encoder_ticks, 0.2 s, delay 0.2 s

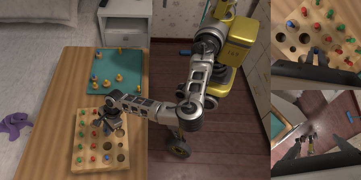R joints -25 132 30 115 124 -74 40, 379 -270 250, 0 0 -100, 0 -100 0, 110. L joints 80 102 -95 103 -109 70 -107, 311 593 84, 12 29 -95, 92 -40 0, 14. Torso joints 414. Base. Camera 13 878 923, 28 -53 -80, -89 -46 -1
1759,3550,2394,3351,3459,1208,2503,110,2959,3210,972,3221,804,2840,832,14,414,0,0,2048

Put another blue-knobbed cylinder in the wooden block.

1758,3551,2395,3350,3460,1208,2504,110,2948,3204,960,3214,800,2817,840,0,414,0,0,2048
